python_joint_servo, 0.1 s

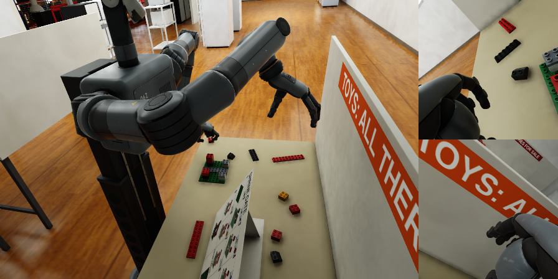R joints 94 42 -63 95 -114 91 -109, 536 51 1239, 0 0 -100, 100 0 0, 96, tips 17 -13 122, 29 106 123, 6 107 125, -18 107 121. L joints -51 96 -54 121 -54 -61 157, 84 422 835, -3 9 -100, -84 -55 -2, 26, tips 17 -17 108, 27 -75 109, 6 -44 74, -13 -40 66. Torso joints 767. Base. Camera 590 -631 1606, -36 76 -55, 92 37 -9
right.servo_j([1.640, 0.731, -1.093, 1.657, -1.982, 1.581, -1.909])
right.gripper.move(0.096)
right.move_thumb(0.017, -0.013, 0.122)
right.move_index(0.029, 0.106, 0.123)
right.move_middle(0.006, 0.107, 0.125)
right.move_ring(-0.018, 0.107, 0.121)
left.servo_j([-0.895, 1.674, -0.947, 2.114, -0.950, -1.064, 2.748])
left.gripper.move(0.026)
left.move_thumb(0.017, -0.017, 0.108)
left.move_index(0.027, -0.075, 0.109)
left.move_middle(0.006, -0.044, 0.074)
left.move_ring(-0.013, -0.040, 0.066)
torso.move(0.767)
base.move(0.000, 0.000, 0.000)

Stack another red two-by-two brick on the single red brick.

left.servo_j([-0.865, 1.689, -0.996, 2.045, -0.895, -1.068, 2.819])
left.move_ring(-0.013, -0.041, 0.066)
